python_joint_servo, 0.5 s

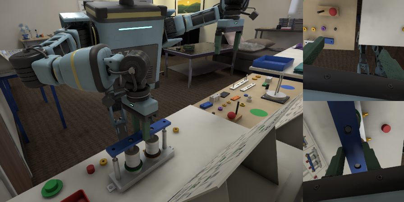R joints 90 36 -80 90 81 -93 -48, 508 -199 140, 0 0 -100, -98 -18 0, 35. L joints 125 60 -96 113 107 -99 54, 394 298 313, 0 0 -100, 0 -100 0, 110. Torso joints 504. Base. Camera 900 -379 462, -78 44 -45, 51 86 -4
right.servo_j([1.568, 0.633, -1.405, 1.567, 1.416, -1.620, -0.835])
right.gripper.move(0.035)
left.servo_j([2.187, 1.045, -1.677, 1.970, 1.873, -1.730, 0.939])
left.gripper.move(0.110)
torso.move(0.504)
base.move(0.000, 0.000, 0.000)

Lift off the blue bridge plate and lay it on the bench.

right.servo_j([1.585, 0.603, -1.382, 1.687, 1.438, -1.673, -0.688])
right.gripper.move(0.000)
left.servo_j([2.186, 1.047, -1.677, 1.970, 1.873, -1.729, 0.938])
